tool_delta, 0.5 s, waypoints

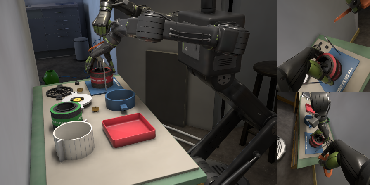R -177 290 1416, 0 100 1, -29 1 -96, 5, tips 15 31 125, 17 56 127, 7 45 63, -10 43 56, -22 42 51. L -190 398 1259, 0 100 0, 99 0 -13, 96, tips 15 10 124, 21 -104 125, 4 -102 125, -13 -98 122, -27 -102 103. Base. Camera 486, -2 38 93, 100 4 0

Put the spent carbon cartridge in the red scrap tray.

R501500500500500500495t501515496i502484494m500500501r500500500l500500500 L499500434500500500487t500472504i499514504m500509500r500503501l500504502 B500500500
